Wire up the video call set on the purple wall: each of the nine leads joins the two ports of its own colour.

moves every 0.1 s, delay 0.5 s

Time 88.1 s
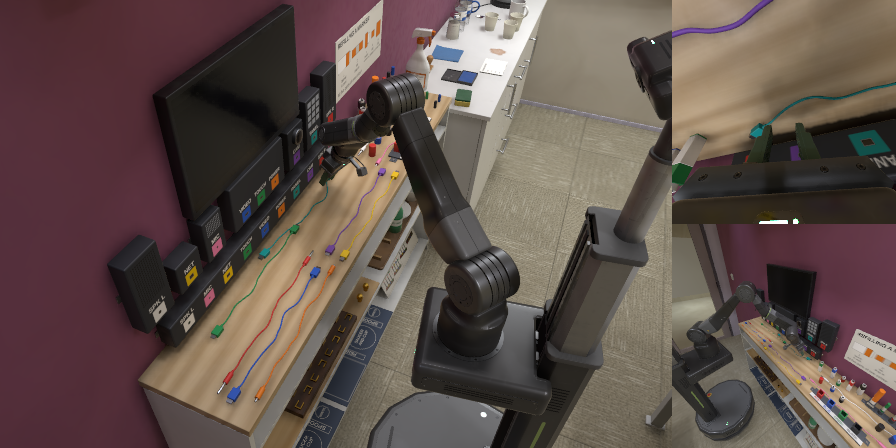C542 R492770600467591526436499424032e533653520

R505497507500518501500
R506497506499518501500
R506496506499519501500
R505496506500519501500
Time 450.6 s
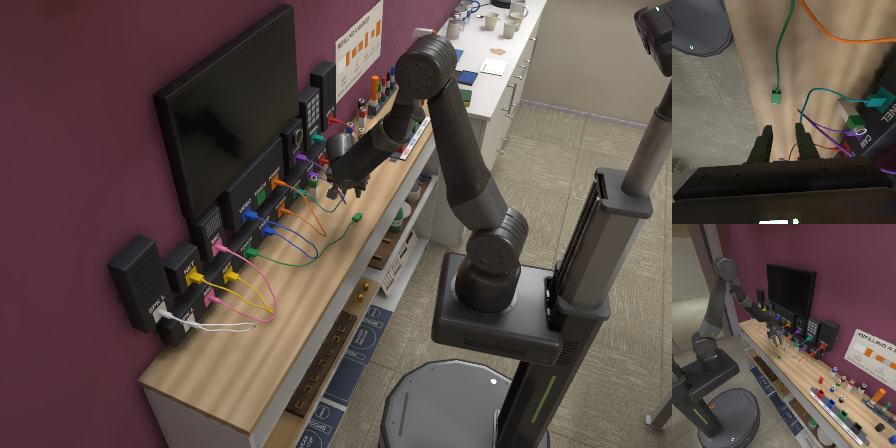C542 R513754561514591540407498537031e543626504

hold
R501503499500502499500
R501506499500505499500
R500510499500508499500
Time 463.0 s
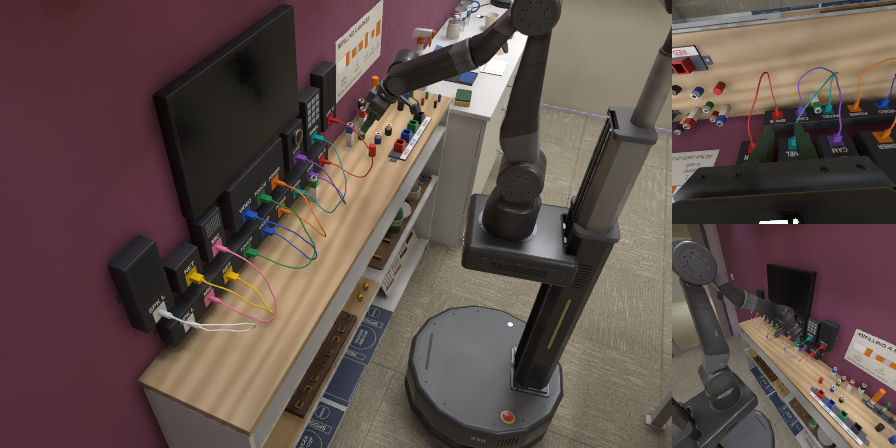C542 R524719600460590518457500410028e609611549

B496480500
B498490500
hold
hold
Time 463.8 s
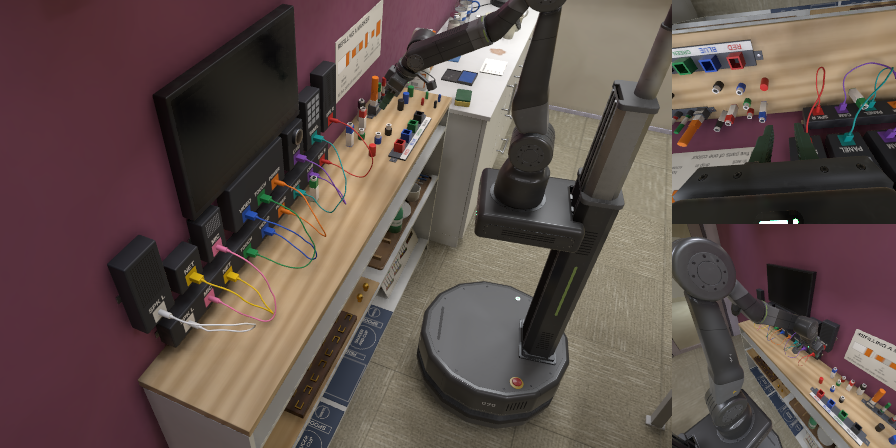C542 R538719630460590518457499410028e623611578

R495508517
R492515528
R490521535
R490530536
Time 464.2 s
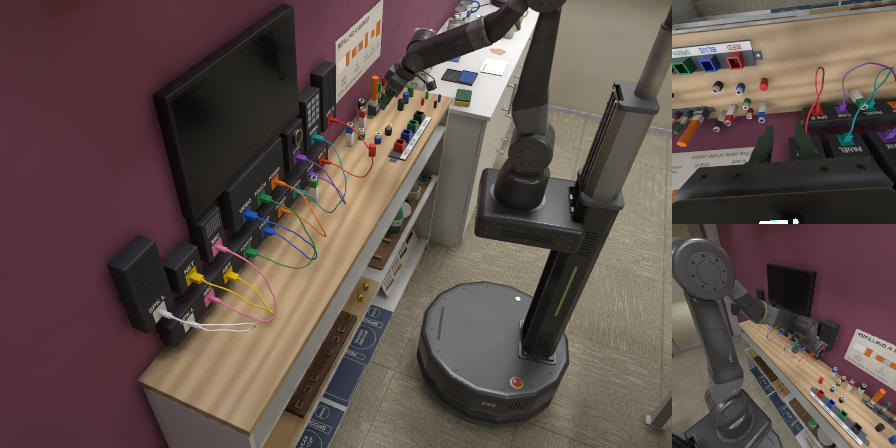C542 R537719629460590518457500410028e623611578

R490537533500500499500
R491540530
R492541530
R492540530
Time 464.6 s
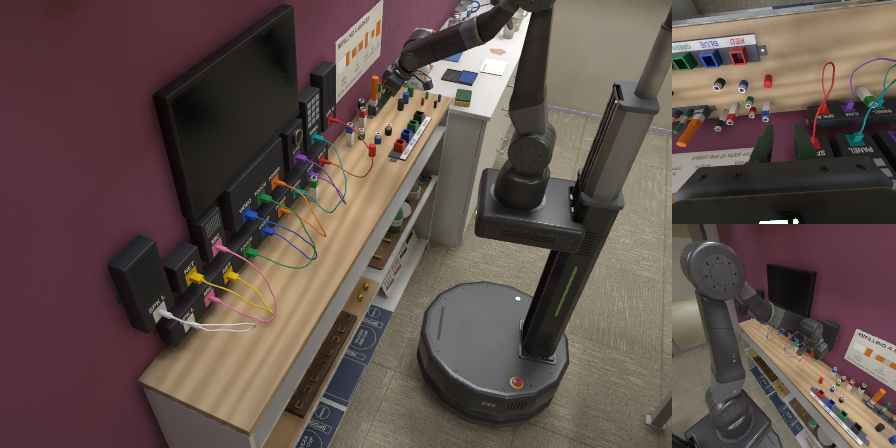C542 R535723636460590518457499410028e617613582

R491538531
R491534533
R491528534
R492520528500500499500
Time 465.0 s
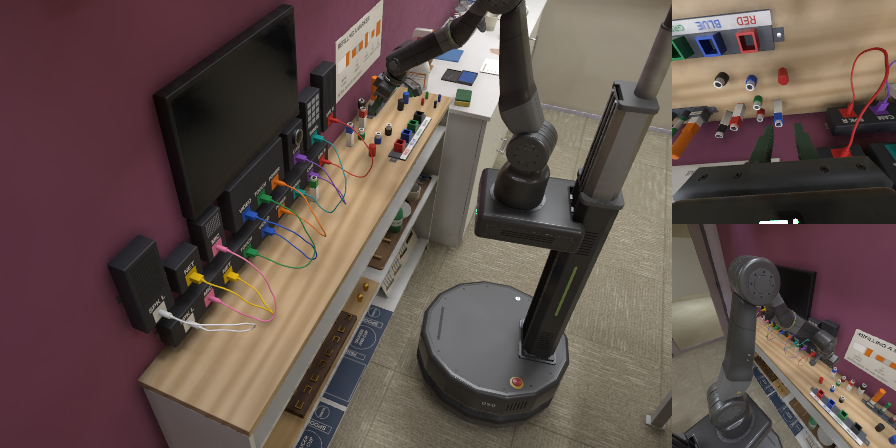C542 R531738651461590518458499409028e600619595

R495512520
R498505510
hold
hold
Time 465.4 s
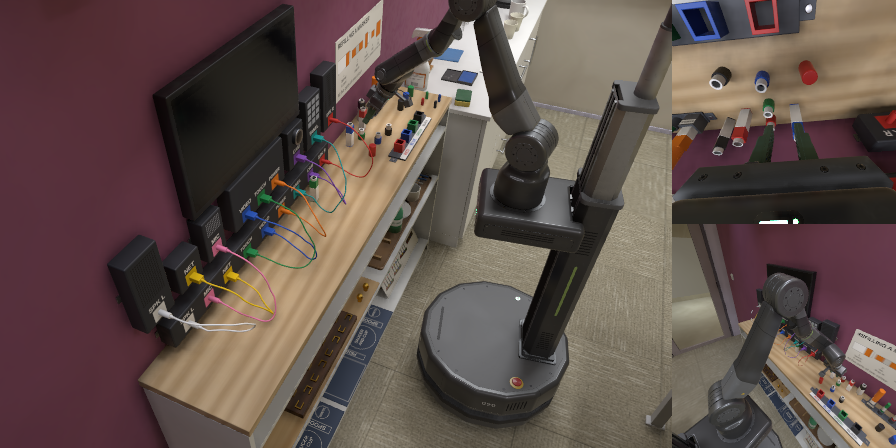C542 R527755665461590518458500409028e587630609

R500499498
hold
hold
hold
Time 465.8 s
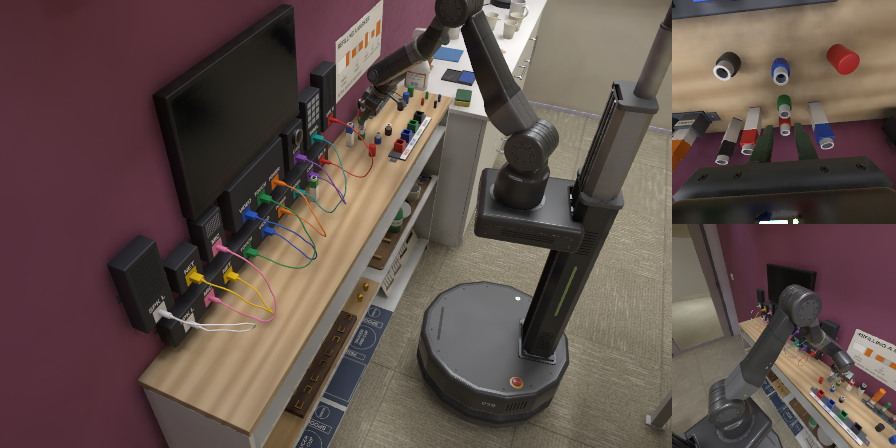C542 R524761675462591517458500409028e582636616

R501499498
hold
hold
hold
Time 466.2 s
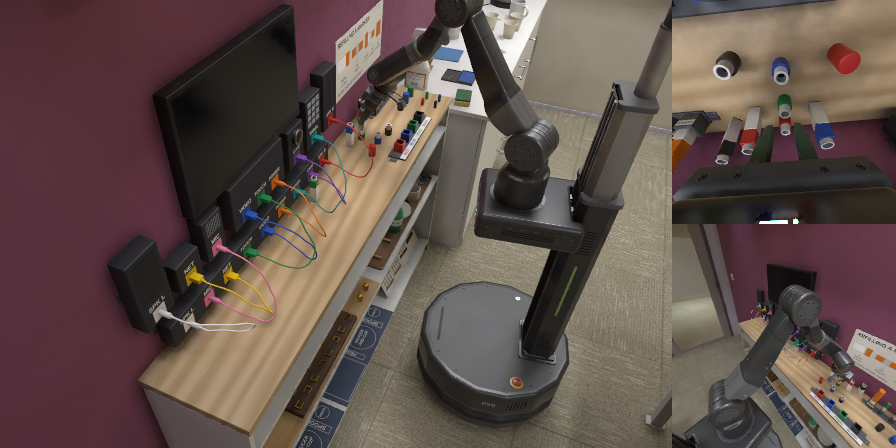C542 R524761675462591518458500409028e582636616

R497507499
R495516499
R496520499
R499517500501500501500
R501510499
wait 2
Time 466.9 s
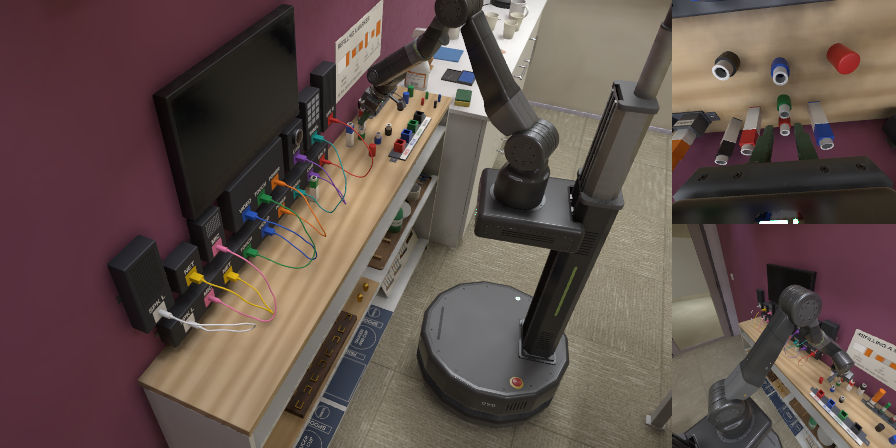C542 R524762674462591518458500409028e581637616

R501499499500500500497
hold
hold
hold
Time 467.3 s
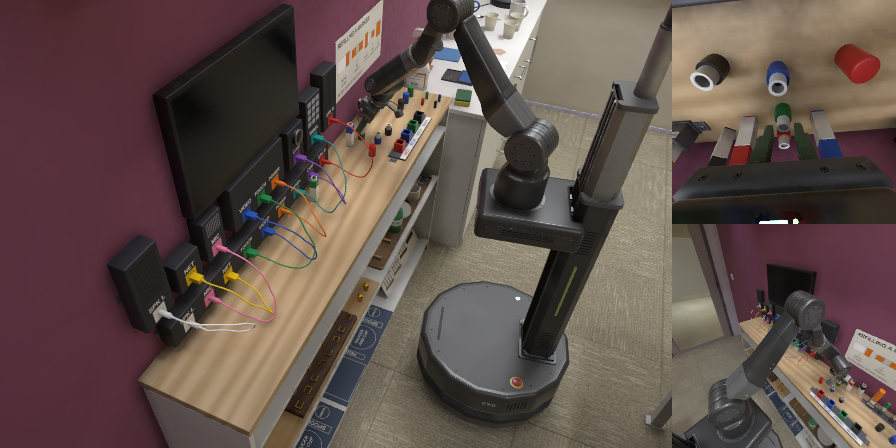C542 R522770674461590518458500409028e577641619

R501499499500500500497
hold
R500499499500500500497
hold
R501499499500500500497
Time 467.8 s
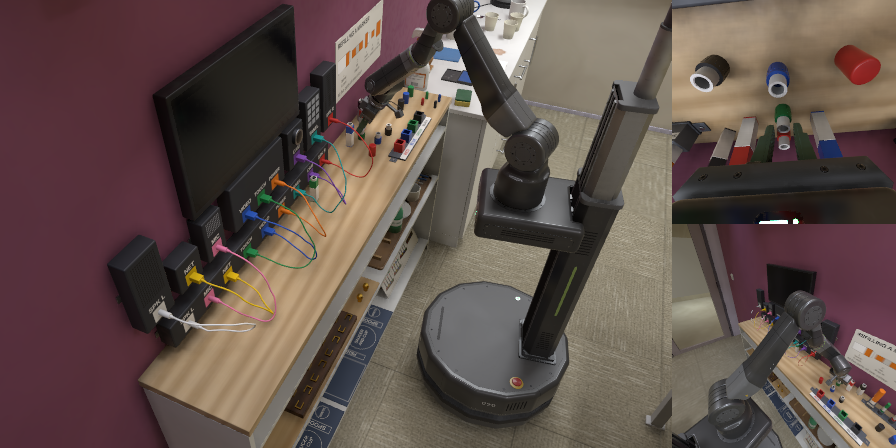C542 R522770674461590518458500409025e577641619

hold
R501499499500500500497
hold
R500497499
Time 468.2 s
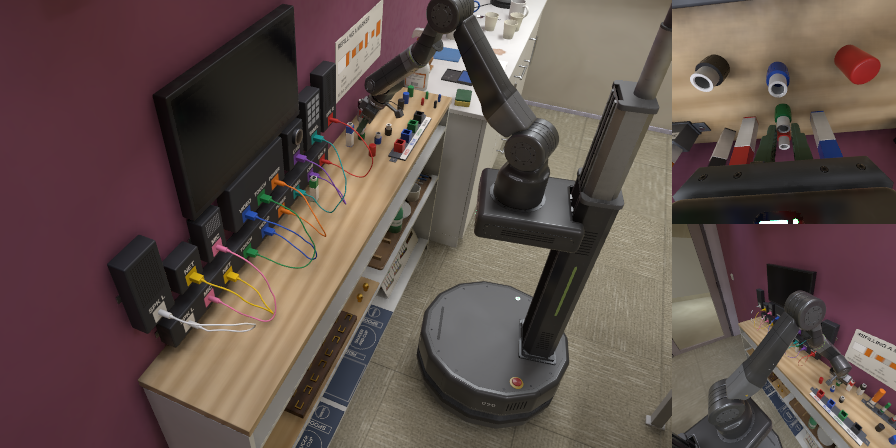C542 R522770674462591518458500409020e577641619

R501489499
R501477499
R501463499
R502452498
R507448492
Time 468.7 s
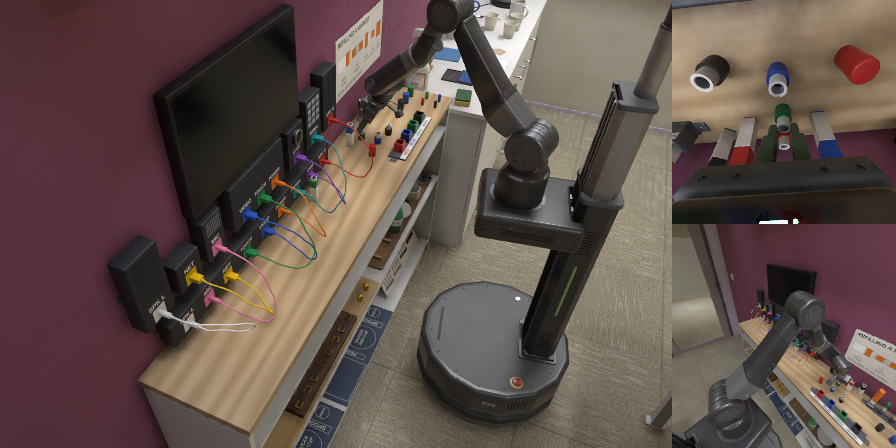C542 R522770674462591518458500409017e577641619

R514452484
R523466472
R531480463
R535491458
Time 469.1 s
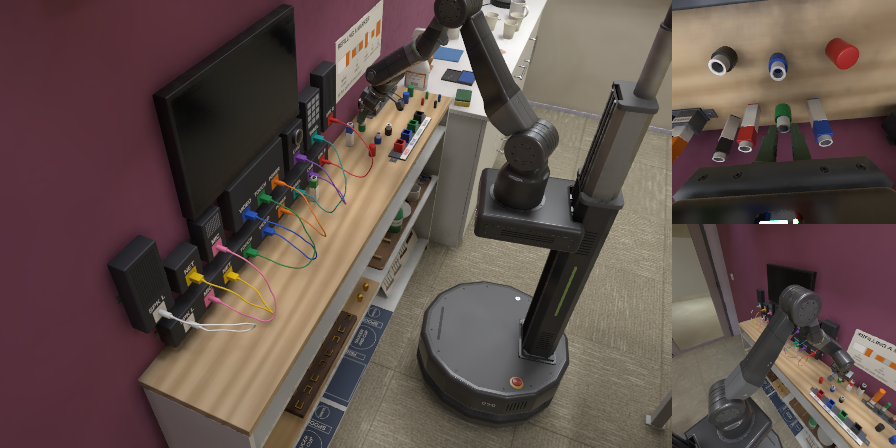C542 R522758674462591518458500409017e582636616

R537498457
R537501457
R534500456
R525500451
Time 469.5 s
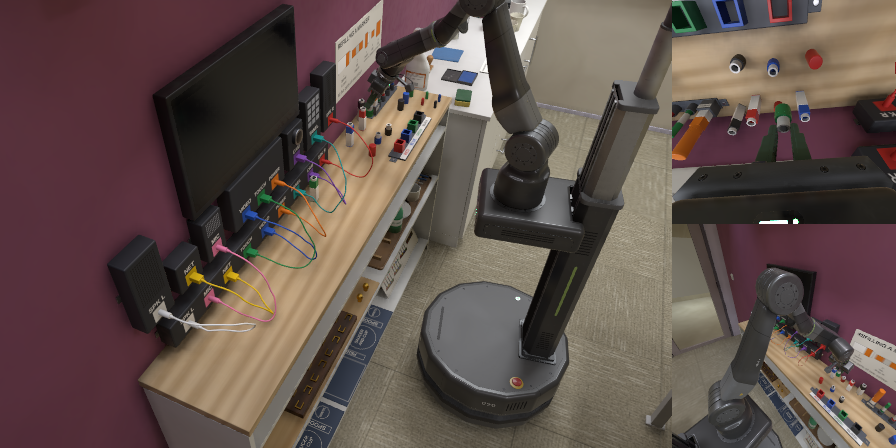C542 R530741666462591518458500409017e594625605

R514500447
R498500447
R485500448
R478500448
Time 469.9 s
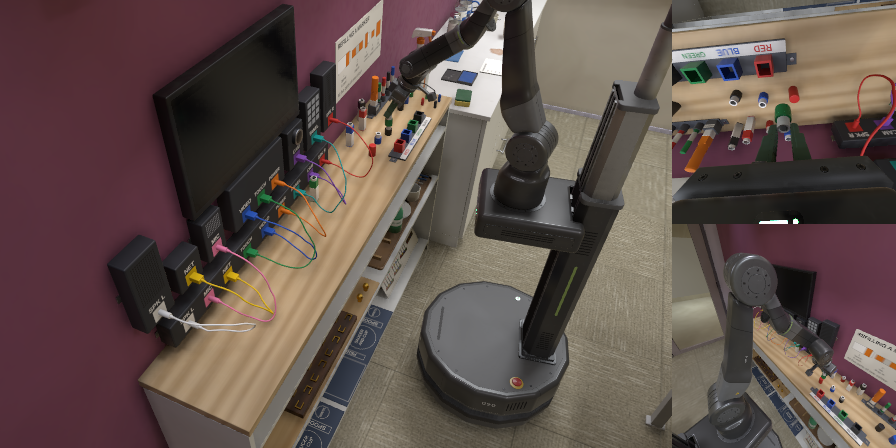C542 R545740648461590518457500410017e606617593

R476500448
R476500449
R476500449
R476500449
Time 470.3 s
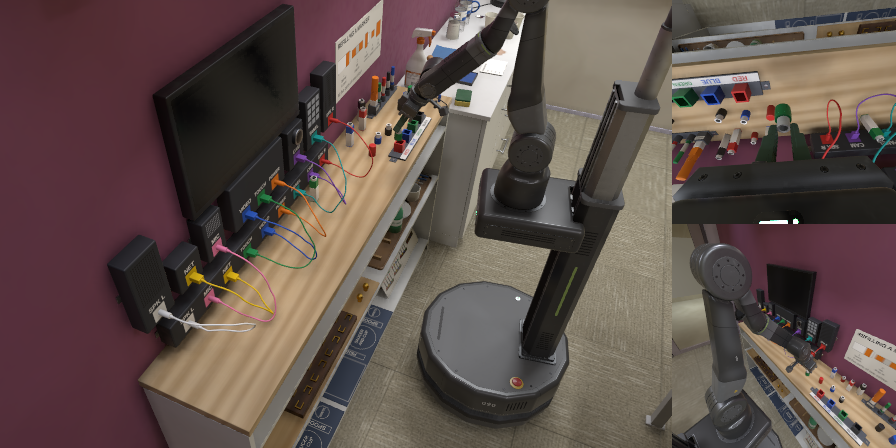C542 R548740626462590518458501409017e615613582

R476500449
R476500450
R476500450
R476501449
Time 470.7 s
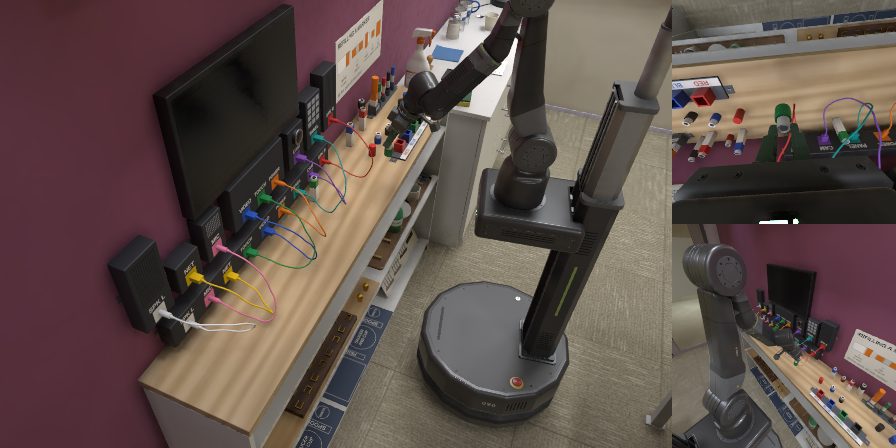C542 R539740604462591519457501409017e613613576

R476500449
R476500450
R477500450
R477499450
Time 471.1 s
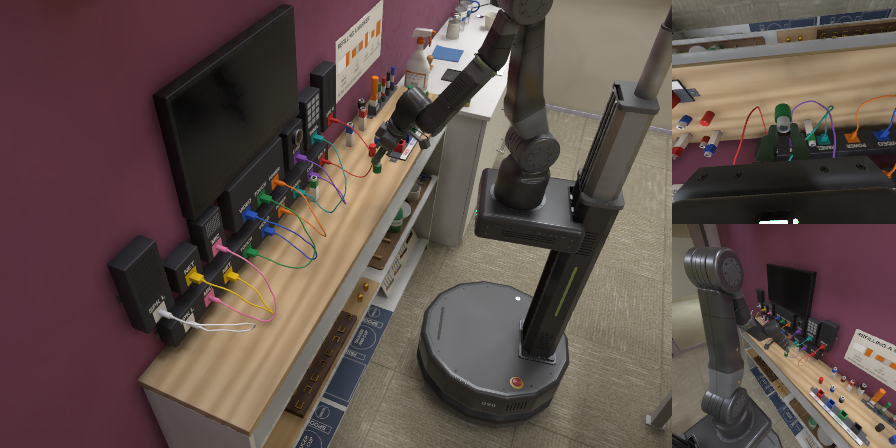C542 R528740582462591519457501410017e608614569

R477499450
R477499451
R478500451
R478499450
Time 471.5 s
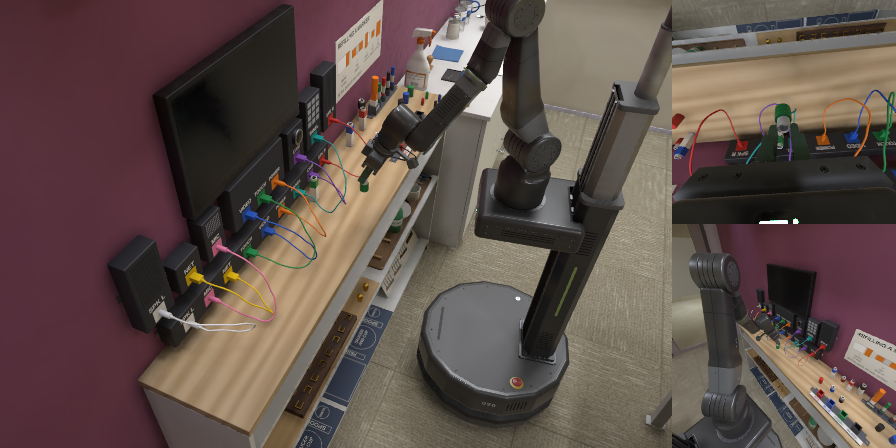C542 R518740560462591519457501410017e600618559

R477499450
R477499450
R476500452
R471499455
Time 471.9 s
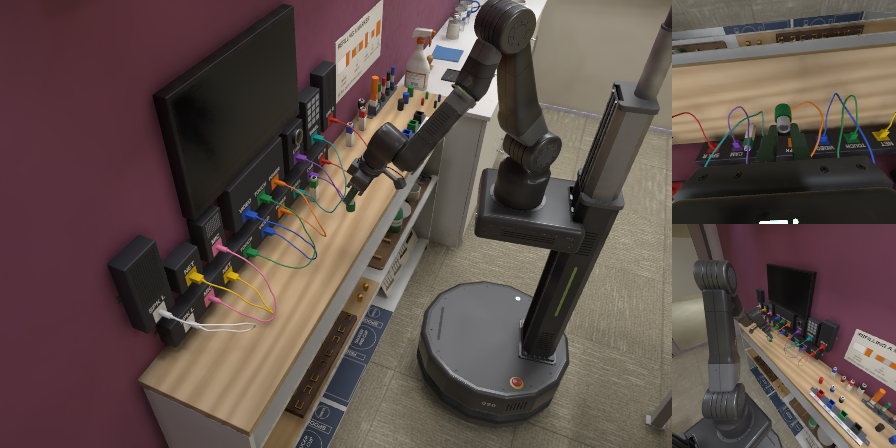C542 R507740538462591519457501410017e593623549

R465499460
R458499470
R453500479
R450502485
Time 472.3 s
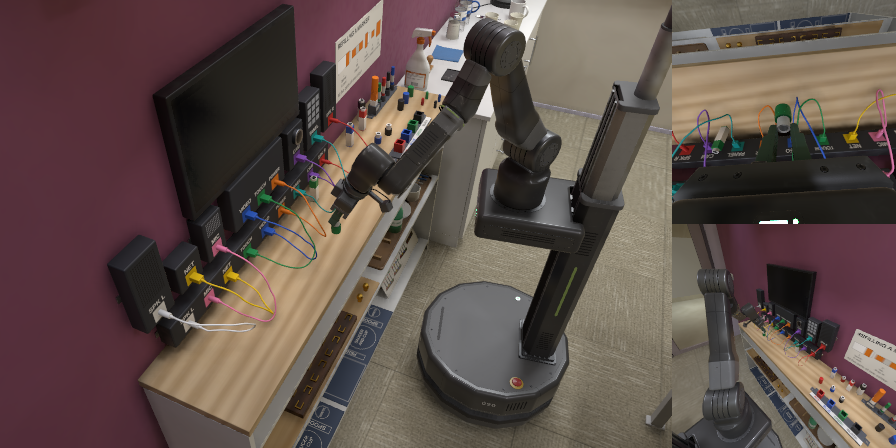C542 R499740519462591518457501410017e587630537

R453506488
R464512492
R477517495
R487521498
